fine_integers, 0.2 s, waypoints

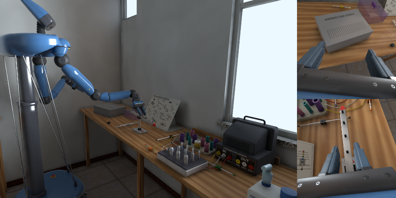R 527 -643 165, -18 -71 -68, -97 25 -1, 34. L 503 215 284, 67 -46 -57, -57 -82 0, 94. Base. Camera -625 -1665 578, 76 63 -18, 64 -77 1
52670,-64312,16503,14748,-19100,6513,3385,50285,21469,28388,24521,-7577,12727,9400,0,0,0

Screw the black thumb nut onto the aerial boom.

53508,-65073,19489,14587,-18767,8327,5185,50208,21475,28455,24542,-7626,12747,9400,-25,14,1
